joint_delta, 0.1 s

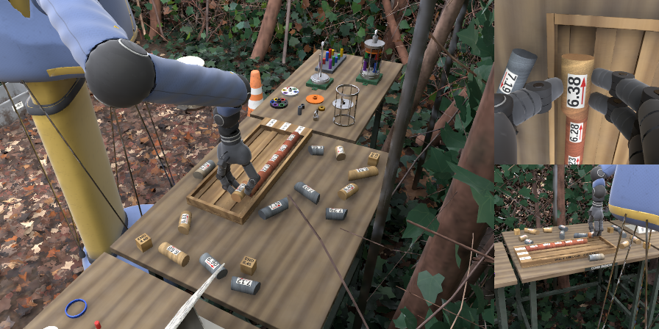R joints 79 62 -116 120 -60 -29 -7, 546 -390 77, 11 -6 -99, -87 48 -13, 28, tips 0 -26 176, 15 25 178, -15 25 178. Torso joints 865. Base. Camera 605 -1410 953, -3 79 -61, 100 1 -4

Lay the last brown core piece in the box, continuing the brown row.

R489500499493512495491485t500524490i500479492m500481493 B500500500
